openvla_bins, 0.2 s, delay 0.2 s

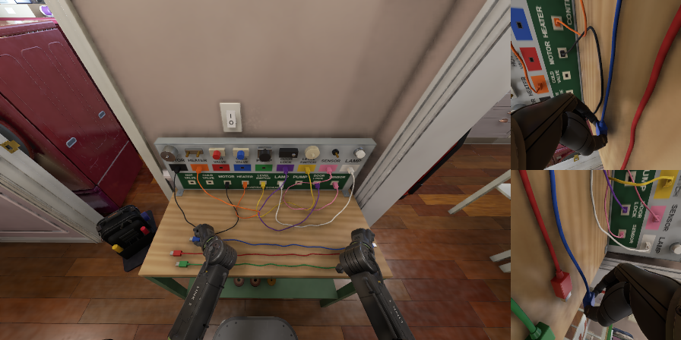R 405 268 613, 77 46 44, 2 -71 71, 6, tips 13 25 104, 14 51 104, 5 36 58, -9 34 52, -18 33 47. L -221 262 647, -77 44 47, -2 71 -71, 5, tips 13 -26 104, 13 -52 105, 6 -37 58, -8 -34 52, -18 -33 47. Base. Head 0 45. Camera 1462, 0 -71 -71

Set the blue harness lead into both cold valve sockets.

99 104 129 129 108 108 0 128 128 128 128 128 128 128 128 127 128 128 127 128 128 127 128 116 125 128 146 148 0 128 128 128 128 128 128 128 128 127 128 128 127 128 127 127 128 128 128 128 128
